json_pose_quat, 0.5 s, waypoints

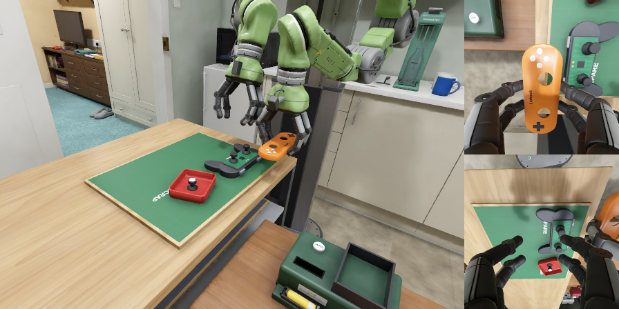R 391 -77 119, 28 -3 -96, 12 99 0, 59, tips 18 -37 146, 18 38 146, -18 37 146, -18 -36 146. L 401 57 80, 0 1 -100, -13 -99 -1, 49, tips 18 32 146, 18 -33 146, -18 -33 146, -18 33 146. Base. Camera 970 197 346, -80 -38 -47, -46 89 6
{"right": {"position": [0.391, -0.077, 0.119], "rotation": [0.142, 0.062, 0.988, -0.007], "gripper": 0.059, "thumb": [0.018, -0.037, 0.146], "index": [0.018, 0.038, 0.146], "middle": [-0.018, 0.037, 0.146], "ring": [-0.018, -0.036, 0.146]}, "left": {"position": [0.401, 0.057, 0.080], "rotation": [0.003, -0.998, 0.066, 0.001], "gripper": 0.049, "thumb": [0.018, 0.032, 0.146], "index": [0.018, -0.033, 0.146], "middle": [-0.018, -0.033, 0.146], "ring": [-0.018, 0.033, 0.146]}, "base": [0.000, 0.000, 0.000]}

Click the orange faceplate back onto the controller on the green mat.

{"right": {"position": [0.344, -0.140, 0.130], "rotation": [0.140, 0.063, 0.988, -0.009], "gripper": 0.060, "thumb": [0.018, -0.038, 0.146], "middle": [-0.018, 0.038, 0.146], "ring": [-0.018, -0.038, 0.146]}, "left": {"position": [0.436, -0.028, 0.072], "rotation": [0.001, -0.998, 0.067, -0.003], "gripper": 0.034, "thumb": [0.018, 0.003, 0.136], "index": [0.018, 0.009, 0.129], "middle": [-0.018, 0.009, 0.128], "ring": [-0.018, -0.009, 0.129]}}
